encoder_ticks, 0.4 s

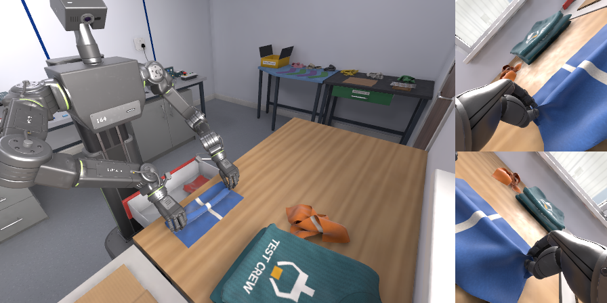R joints 83 26 -124 103 22 -60 109, 519 -67 814, 10 1 -99, 99 7 10, 0, tips 14 38 101, 17 50 105, 4 47 104, -11 45 102, -23 46 92. L joints 15 31 -30 106 13 -64 32, 530 181 814, 10 -1 -99, -99 10 -10, 0, tips 15 -36 102, 18 -49 105, 3 -46 104, -10 -42 102, -23 -45 92. Torso joints 740. Base. Camera 964 -322 1412, -55 64 -54, 77 64 -3
2997,2339,636,3224,2301,1365,3288,0,14,38,101,17,50,105,4,47,104,-11,45,102,-23,46,92,2223,2402,1701,3251,2201,1321,2410,0,15,-36,102,18,-49,105,3,-46,104,-10,-42,102,-23,-45,92,740,0,0,2048

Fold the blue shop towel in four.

2993,2332,637,3199,2330,1387,3269,0,14,47,97,17,41,102,4,46,103,-11,45,102,-23,47,92,2237,2395,1696,3225,2219,1314,2399,1,15,-48,97,17,-39,101,4,-44,103,-10,-42,102,-23,-45,92,740,0,0,2048
